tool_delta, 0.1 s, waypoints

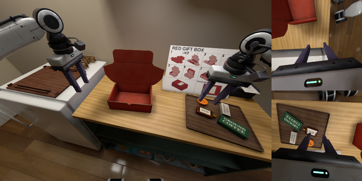R 352 337 289, -1 100 0, -94 -1 33, 53. L -271 295 351, 0 100 0, -12 0 -99, 60. Base. Head 0 43. Camera 457, 0 69 73, 100 0 0

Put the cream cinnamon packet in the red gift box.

R472436517501499509500 L500500500500500500500 B500500500 E501500
